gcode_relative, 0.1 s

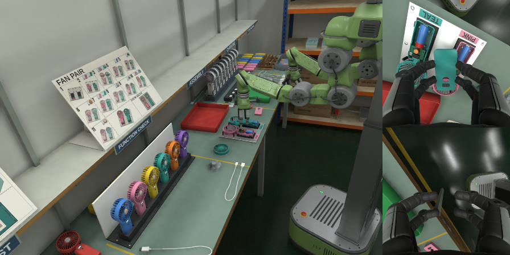R 481 -265 80, -1 -11 -99, -99 14 0, 28, tips 18 -22 130, 18 22 130, -18 22 131, -18 -21 130. L 503 262 87, 0 1 -100, -67 74 1, 36, tips 18 24 146, 18 -28 146, -18 -26 146, -18 26 146. Base. Camera -336 1401 913, 64 -57 -51, -70 -70 -10

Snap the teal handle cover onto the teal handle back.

T1 G91 G1 X0.0 Y0.0 Z0.0 A0.0 B0.0 C0.0 S27.8
T2 G91 G1 X2.1 Y-22.4 Z-2.0 A0.1 B0.0 C-5.9 S21.5
